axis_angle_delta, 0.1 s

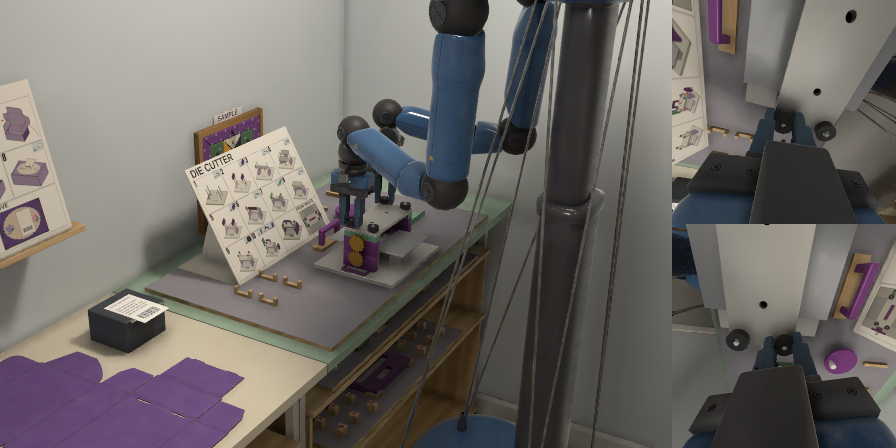R 380 -82 145, 0 0 -100, 95 30 0, 25. L 379 87 144, 0 0 -100, -100 -9 0, 26. Base. Camera -625 1845 1001, 47 -79 -39, -86 -52 1

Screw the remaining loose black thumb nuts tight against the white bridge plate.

right position: 0.0 0.1 0.0; rotation: 0.00 0.00 -1.00 24.5; gripper: 0.0
left position: 0.1 0.2 0.0; rotation: 0.00 0.00 -1.00 28.7; gripper: 0.0
base: 0.0 0.0 0.0
